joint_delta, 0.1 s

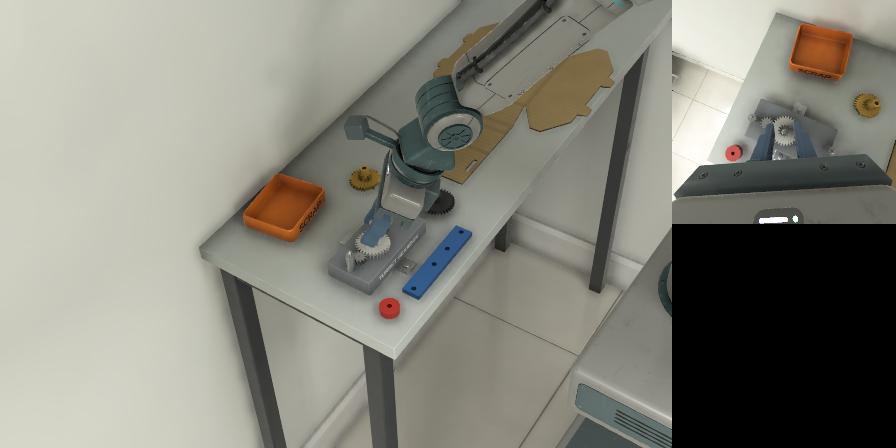R joints -7 10 25 128 -18 17 18, 463 233 60, 39 22 -89, 48 -88 0, 27. Torso joints 370. Camera -96 917 961, 48 -52 -71, -79 -61 -8

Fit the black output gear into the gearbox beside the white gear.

R527478525488544531457500
